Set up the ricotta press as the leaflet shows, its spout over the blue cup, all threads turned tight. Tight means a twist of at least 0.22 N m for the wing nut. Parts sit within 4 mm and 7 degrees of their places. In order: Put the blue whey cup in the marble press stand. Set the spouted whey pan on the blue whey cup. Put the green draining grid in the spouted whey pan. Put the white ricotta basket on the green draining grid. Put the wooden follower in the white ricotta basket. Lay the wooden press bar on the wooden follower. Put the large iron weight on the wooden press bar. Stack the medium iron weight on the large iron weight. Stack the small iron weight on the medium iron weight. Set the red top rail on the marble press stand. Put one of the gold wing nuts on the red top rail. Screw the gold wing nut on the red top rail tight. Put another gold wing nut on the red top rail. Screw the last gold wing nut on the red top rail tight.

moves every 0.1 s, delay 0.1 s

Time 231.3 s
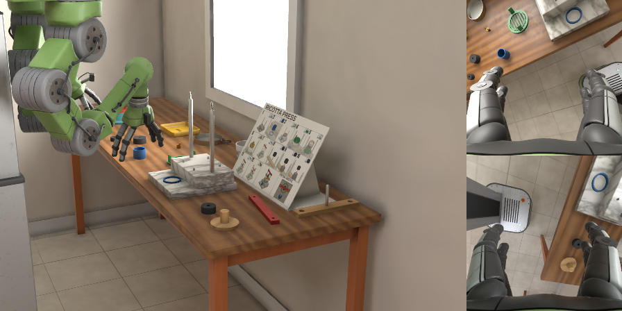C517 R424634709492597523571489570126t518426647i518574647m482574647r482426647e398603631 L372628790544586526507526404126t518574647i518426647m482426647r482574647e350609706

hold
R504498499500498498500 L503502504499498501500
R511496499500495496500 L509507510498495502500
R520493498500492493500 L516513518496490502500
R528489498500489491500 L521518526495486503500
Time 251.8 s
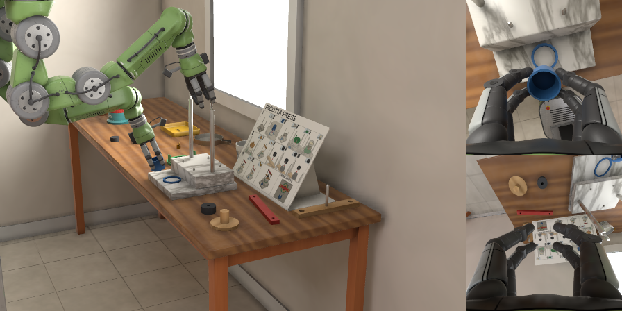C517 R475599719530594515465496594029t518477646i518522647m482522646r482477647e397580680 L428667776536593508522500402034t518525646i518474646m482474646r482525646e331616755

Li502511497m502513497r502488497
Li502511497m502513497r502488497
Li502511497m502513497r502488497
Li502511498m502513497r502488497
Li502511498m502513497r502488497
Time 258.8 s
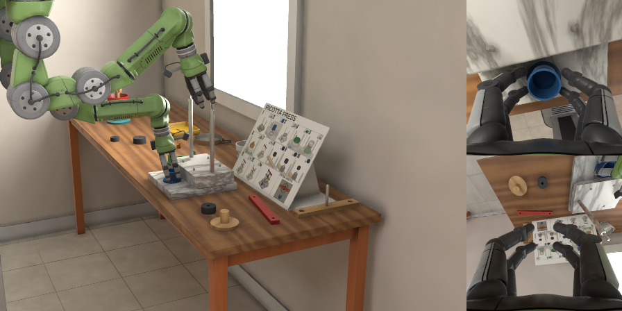C517 R475599719530594515465496594029t518477646i518522647m482522646r482477647e397580680 L442678779518598504521500402053t519534646i518465646m482465646r482534646e355611760

L492477510502505500500t500514500i500487500m500486500r500514500
L486480519504509499500t500516500i500483500m500483500r500517500
L481482526505512498500t500517500i500482500m500482500r500518500
L477482532507515498500t500516500i500482500m500482500r500518500
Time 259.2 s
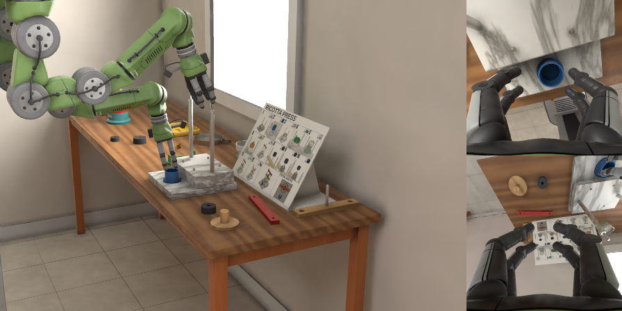C517 R475599719530594515465496594029t518477646i518522647m482522646r482477647e397580680 L439668783519598506515503401080t519549646i518452646m482452646r482548646e352610761

L474481536508517498500t500515501i500482500m500482500r500518500
Re501499501 L473482537509517499500t500513500i500485500m500485500r500515500e482507503
L472484537509517500500
L471487537509517501500t500505499m500497500r500503500
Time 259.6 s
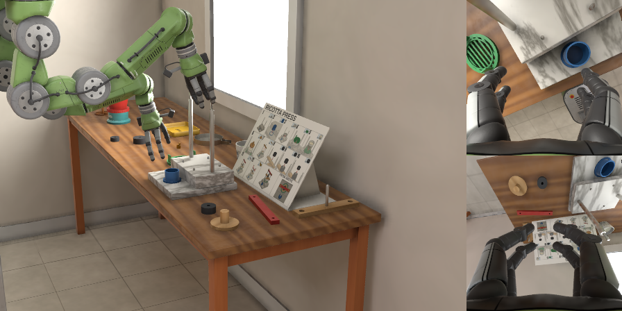C517 R475599719530594515465496594029t518477646i518522647m482522646r482477647e397580680 L429660798524596511492513401124t519569647i518429647m482429647r482571646e343612762

L469490537508517502500
L468492536508517504500
L467493536509517505500
L467495536509517505500
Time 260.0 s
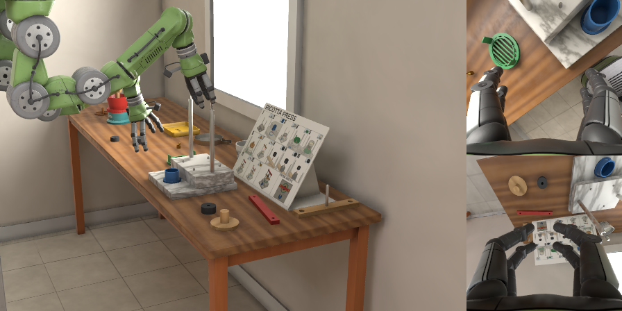C517 R475599719530594515465496594029t518477646i518522647m482522646r482477647e397580680 L417656813526595516467524409126t519574646i518426647m482426647r482574646e337613763

L467498535508517506500
L466500534508517507500
L465501533508517507500
L464503530507516507500
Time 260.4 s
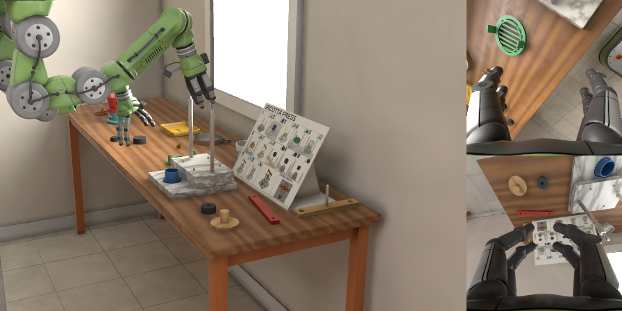C517 R475599719530594515465496594029t518477646i518522647m482522646r482477647e397580680 L403655829523595521444530423126t519574646i518426647m482426647r482574646e334614764

L464505528507516507500
L463507527507517508500
L462510525507517508500
L462511524506516508500
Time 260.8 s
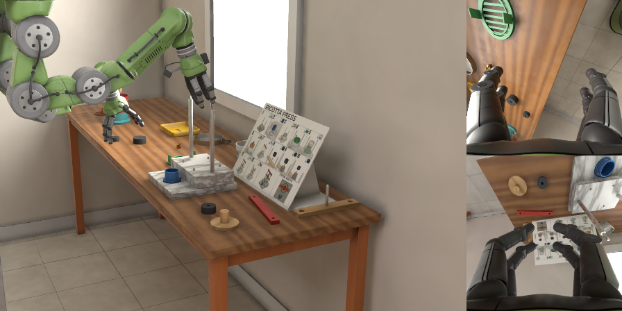C517 R475599719530594515465496594029t518477646i518522647m482522646r482477647e397580680 L388657841519595525424530442126t519574646i518426647m482426647r482574646e331616765

L461513522506516508500
L461514520506517508500
L461515519506517509500
L462516517506516509500
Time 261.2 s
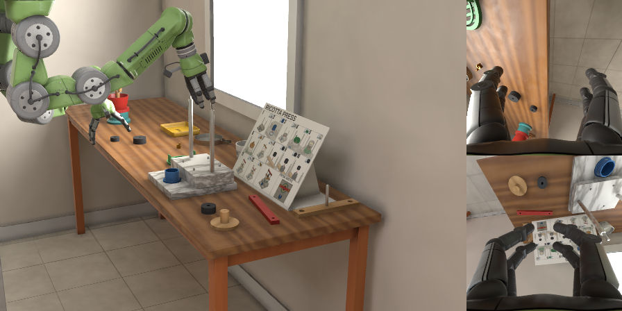C517 R475599719530594515465496594029t518477646i518522647m482522646r482477647e397580680 L372663851515595528410525465126t519574646i518426647m482426647r482574646e328618765

L465515515505514508500
L472512511504511506500
L480508507503507505500
L490505503502504503500
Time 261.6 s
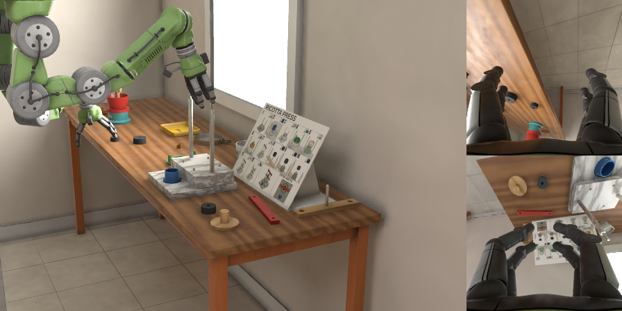C517 R475599719530594515465496594029t518477646i518522647m482522646r482477647e397580680 L357669858511594531402517486126t519574646i518426647m482426647r482574646e326620765

L496501500
hold
hold
hold
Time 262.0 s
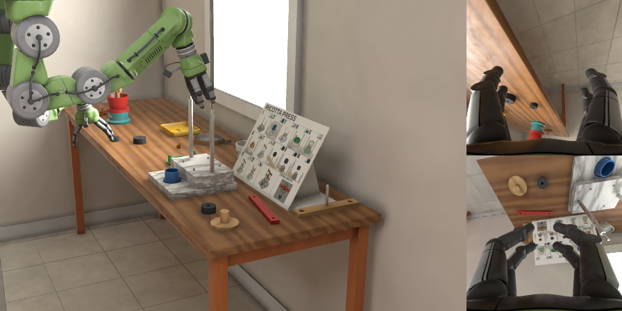C517 R475599719530594515465496594029t518477646i518522647m482522646r482477647e397580680 L355670859510594533402514490126t519574646i518426647m482426647r482574646e326620765

hold
B502502498
B507506494
B516512487
B525518479
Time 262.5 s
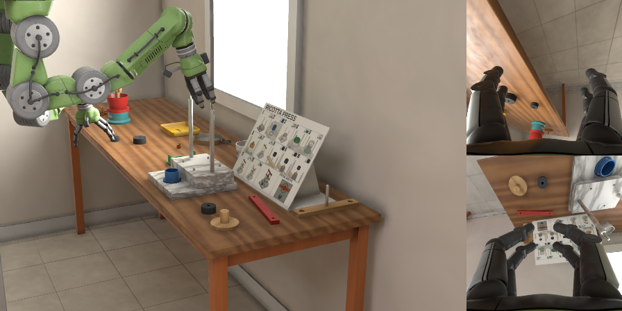C517 R475598719531594515466496594029t518477646i518522647m482522646r482477647e398580681 L356670859510594533401514490126t519574646i518426647m482426647r482574646e327620766

B533524472
B540529466
B546533461
B551536457
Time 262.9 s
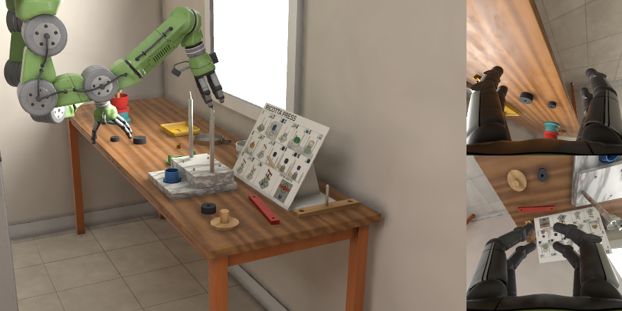C517 R484598721532594513473496596029t518477646i518522647m482522646r482477647e403580690 L375670870513594532401514498126t519574646i518426647m482426647r482574646e339620780

B555538454
B558539452
B559540451
B558540451
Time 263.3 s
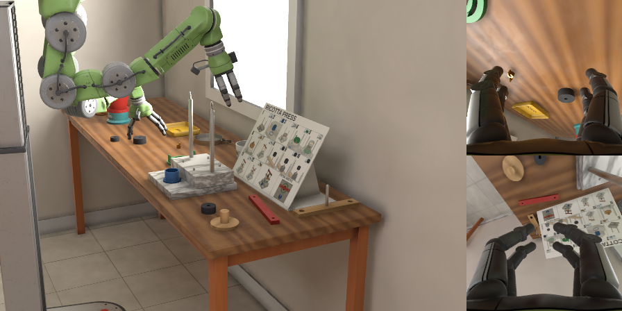C517 R499598725533594509486496599029t518477646i518522647m482522646r482477647e415580703 L411670887517594530402514511126t519574646i518426647m482426647r482574646e363620801

B555539453
B552536456
B547533460
B542529465
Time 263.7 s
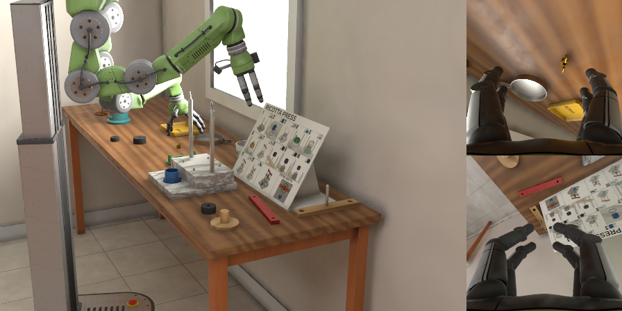C517 R515599726534594504499496600029t518477646i518522647m482522646r482477647e428580716 L450671898520594527404514524126t519574646i518426647m482426647r482574646e390620820

B534525471
B527519477
B518514484
B509507492
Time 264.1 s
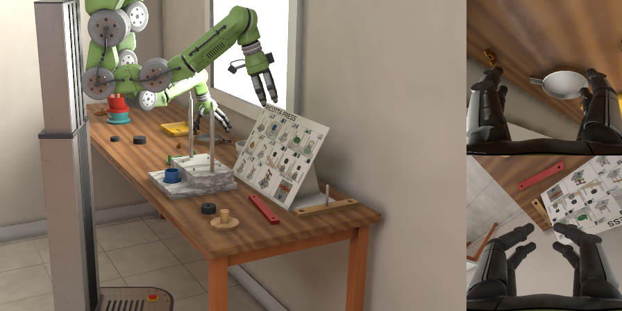C517 R526599725534594501508496600029t518477646i518522647m482522646r482477647e438580723 L476670902523594525406514532126t519574646i518426647m482426647r482574646e409620829

hold
hold
hold
hold
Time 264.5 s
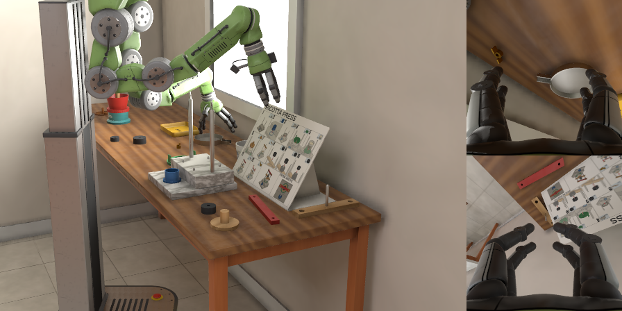C517 R526598725534594501509496599029t518477646i518522647m482522646r482477647e439580724 L479670903523594525407514534126t519574646i518426647m482426647r482574646e412620831

hold
hold
L500500500
hold
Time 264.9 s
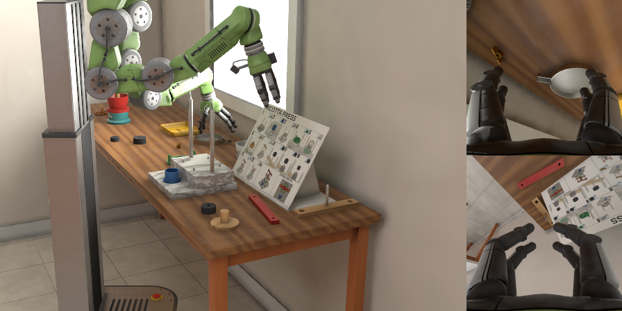C517 R527599725534594501509496599029t518477646i518522647m482522646r482477647e440580724 L480670903523594525407514534126t519574646i518426647m482426647r482574646e413620831

hold
hold
L498499503501507503500
L497500508501514506500
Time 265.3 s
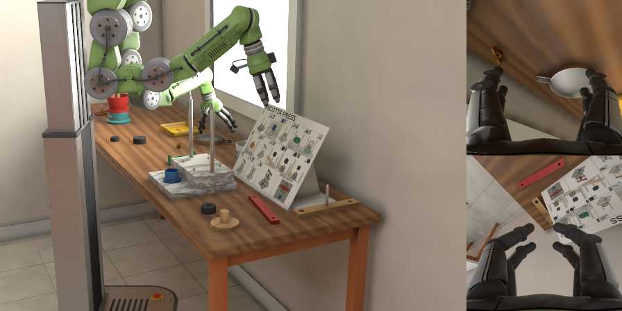C517 R526598725534594501509496599029t518477646i518522647m482522646r482477647e440580724 L479670903523594525407514534126t519574646i518426647m482426647r482574646e413620831

L495500512501522508500
L493500515501528510500
L491500517501531511500
L491499518501533511500
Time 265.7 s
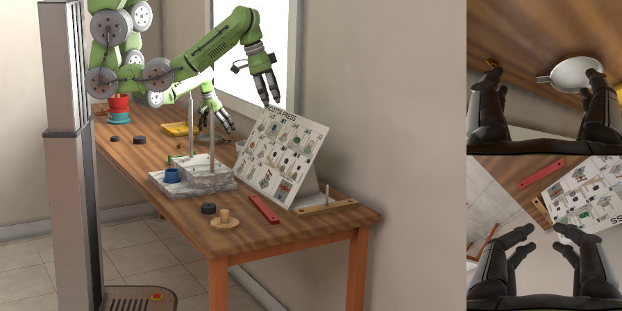C517 R527599725534594501509496599029t518477646i518522647m482522646r482477647e440580724 L478670907520596520419504559126t519574646i518426647m482426647r482574646e416619836

L492499518500533511500
L492499518500534510500
L492500518499534509500
L492500517499534509500
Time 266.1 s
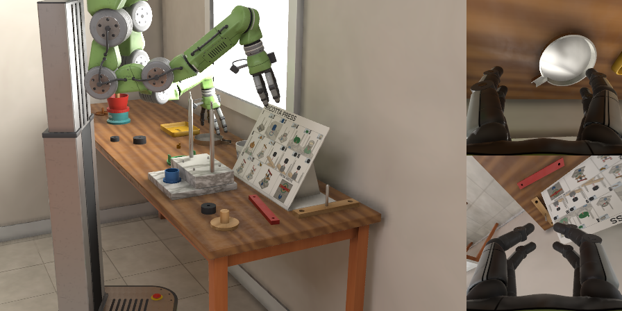C517 R527599725534594501509496599029t518477646i518522647m482522646r482477647e440580724 L474671915513598513456494590126t519574646i518426647m482426647r482574646e421617845

L492500517498534508500
L492499517498534507500
L492499517497532506500
L493499515497529505500
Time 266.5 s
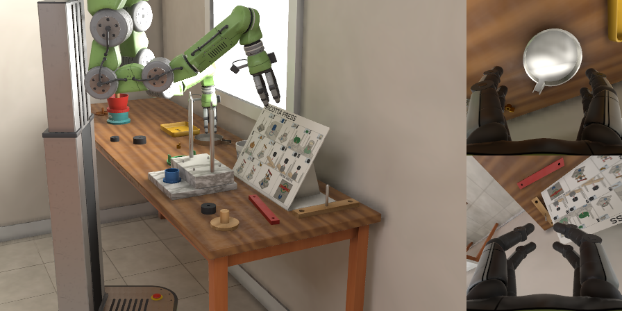C517 R527599725534594501509496599029t518477646i518522647m482522646r482477647e440580724 L471671922506600505505495600126t519574646i518426647m482426647r482574646e425613854

L494499510498522504500
L496499506499514503500
L498498503499507501500
L498499500500503500500
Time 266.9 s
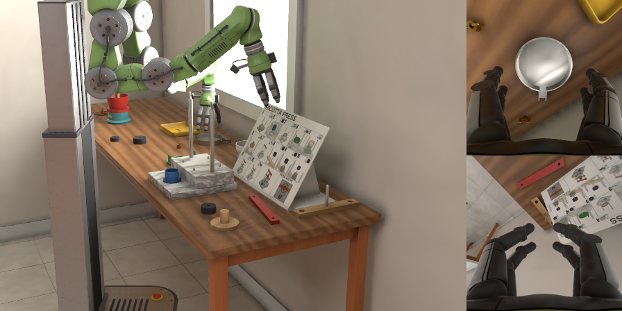C517 R527599725534594500509496599029t518477646i518522647m482522646r482477647e440580724 L469671927500600500537500593126t519574646i518426647m482426647r482574646e428610861

hold
hold
L500498500
hold
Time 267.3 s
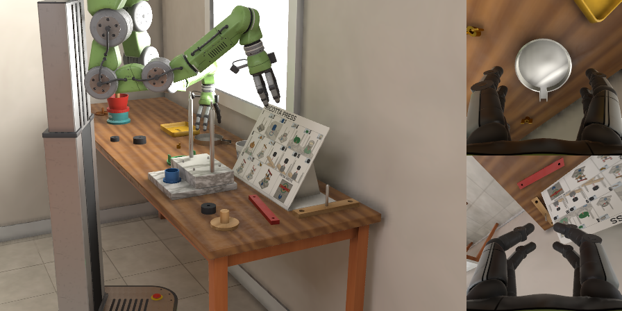C517 R527599725534594500509496599029t518477646i518522647m482522646r482477647e440580724 L469671927500600500540500592126t519574646i518426647m482426647r482574646e428610861

L500500499
L499507498500499500500
L499515498
L499521498500499500500
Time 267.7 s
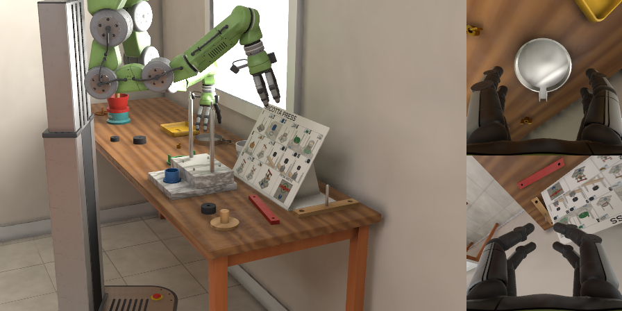C517 R527599725534594500509496599029t518477646i518522647m482522646r482477647e440580724 L469673927500600500539500592126t519574646i518426647m482426647r482574646e428610861

L499525498500498500500
L499523498
L499519499
L499514499
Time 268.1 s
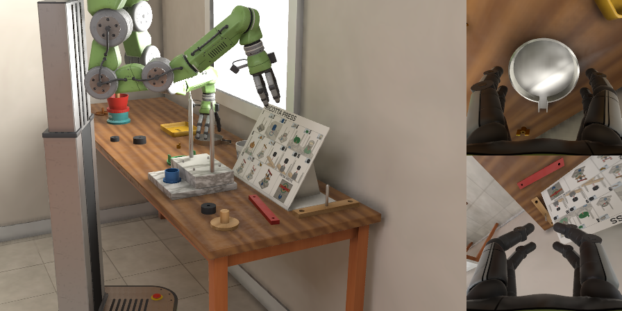C517 R527599725534594501509496599029t518477646i518522647m482522646r482477647e440580724 L469682927500600499538501593126t519574646i518426647m482426647r482574646e429611862

L499510499
L499504499
hold
L499499499
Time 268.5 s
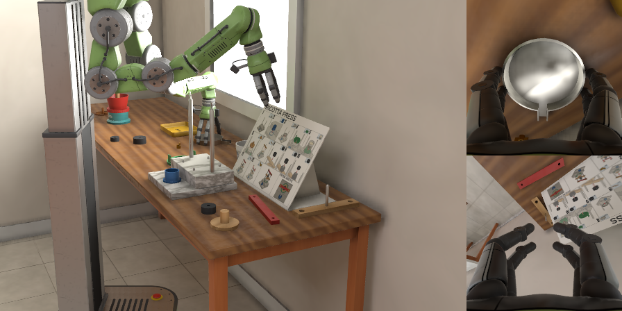C517 R527599725534594500509496599029t518477646i518522647m482522646r482477647e440580724 L469687927500600499538501593126t519574646i518426647m482426647r482574646e429612862

Lt500496501i500503500m500503500r500497500
Lt500493501i500505500m500505500r500495500
Lm500505500r500495500
Lt500498500i500499500m500505500r500495500
Lt500497501i500507502m500507502r500493502
Lt500487504i500524505m500522505r500479505
Lt500476505i500538505m500537505r500464505
Lt500473504i500539504m500540504r500459504
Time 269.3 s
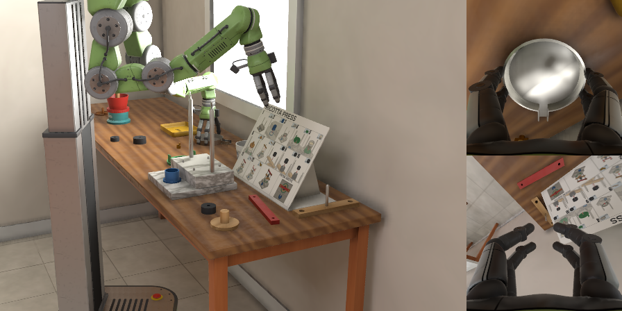C517 R527599725534594500509496599029t518477646i518522647m482522646r482477647e440580724 L469687927500600500538500593121t519569647i518432647m482432647r482568647e429612862

Lr500460503
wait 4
L499499498
hold
hold
hold
L500490499
L500482499
L500475499
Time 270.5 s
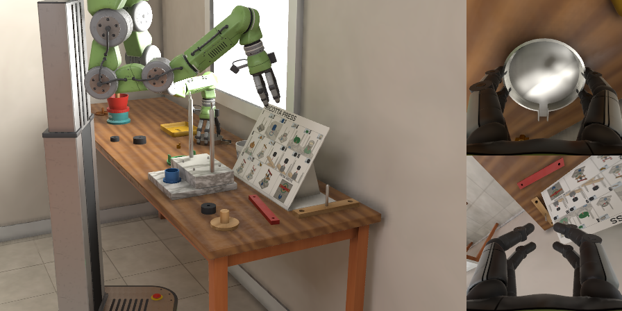C517 R527599725534594500509496599029t518477646i518522647m482522646r482477647e440580724 L469686926500600500537500593120t519568648i518432647m482432647r482567647e428612862

L498474498
L499469500
L499468500
L500471500
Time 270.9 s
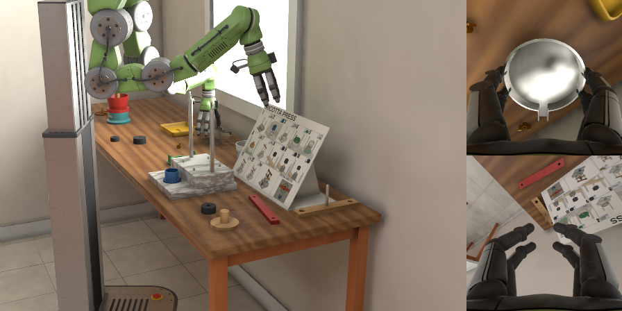C517 R527599725534594500509496599029t518477646i518522647m482522646r482477647e440580724 L469676926500600500538500593120t519568648i518432647m482432647r482567647e428611861

L499478499
L499486499t499475504m501540504
hold
hold
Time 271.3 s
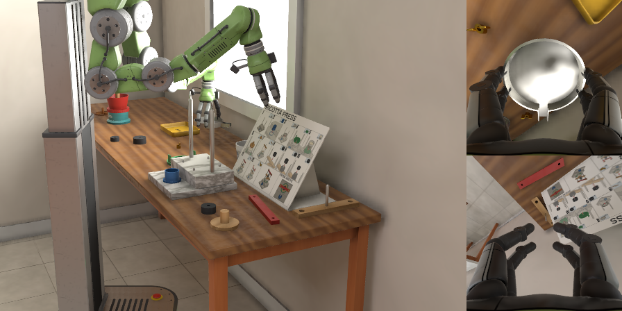C517 R527599725534594500509496599029t518477646i518522647m482522646r482477647e440580724 L469667926500600500538500593120t519568648i518432647m482432647r482567647e428609861

hold
hold
B495496506
B486489517
B475480529
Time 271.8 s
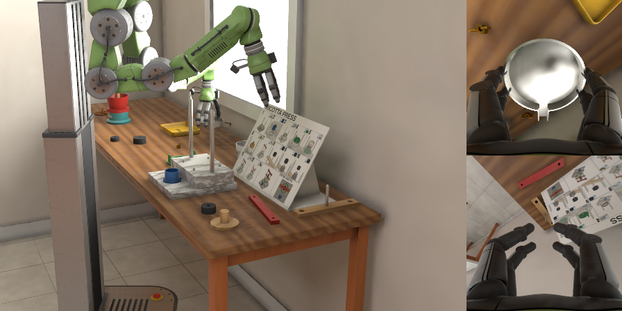C517 R527599725534594501509496600029t518477646i518522647m482522646r482477647e439580724 L468667927500600500537500593120t519568648i518432647m482432647r482567647e427609861

B467473540
B459466549
B453461556
B450458560
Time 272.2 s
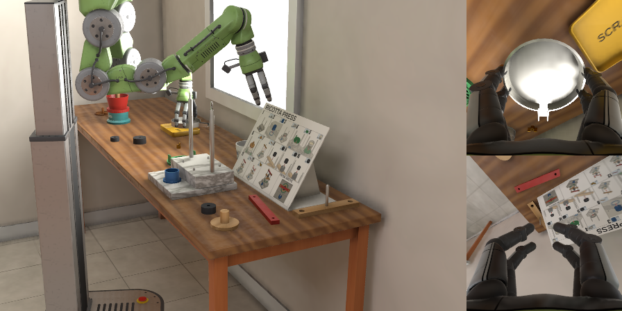C517 R518598730534594504498496600029t518477646i518522647m482522646r482477647e431580719 L438667924500600500527500596120t519568648i518432647m482432647r482567647e405609853

B449457562
B450457562
B453460558
B457464553
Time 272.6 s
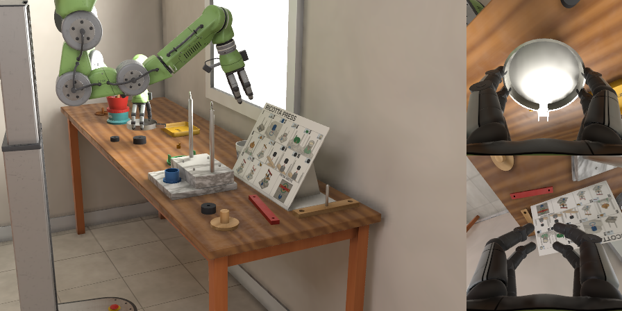C517 R503599735532594510481496598029t518477646i518522647m482522646r482477647e421580709 L390667912500600500510500600120t519568648i518432647m482432647r482567647e370609838

B463470544
Lt498474503i501538503m501540503r501460503 B472477534
B482485522
B491493511
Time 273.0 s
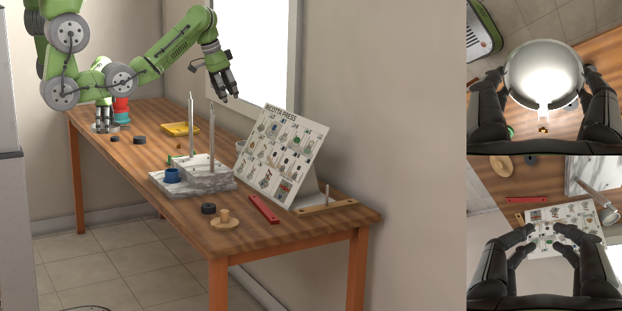C517 R492598737531594515468496595029t518477646i518522647m482522646r482477647e414580701 L357666897501600500496500600120t519568648i518432647m482432647r482567647e347609822

hold
hold
hold
hold
